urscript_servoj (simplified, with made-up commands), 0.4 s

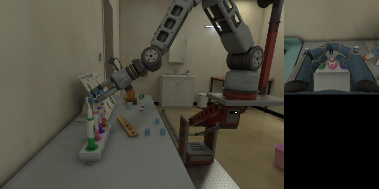R joints 68 43 106 39 -30 68, 437 -717 220, 0 -84 -54, -100 1 -1, 0, tips 18 -7 146, 18 6 145, -18 20 147, -18 -20 147. Torso joints 495. Camera 1013 -575 347, -98 6 -21, 5 100 2
servoj([1.1926, 0.7469, 1.8534, 0.6770, -0.5188, 1.1864])
rq_move(255)
set_thumb([0.018, -0.007, 0.146])
set_index([0.018, 0.006, 0.145])
set_middle([-0.018, 0.020, 0.147])
set_ring([-0.018, -0.020, 0.147])
set_torso([0.495])

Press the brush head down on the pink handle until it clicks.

servoj([1.1952, 0.7302, 1.8542, 0.7002, -0.4882, 1.1586])
set_thumb([0.018, -0.002, 0.144])
set_index([0.018, 0.003, 0.146])
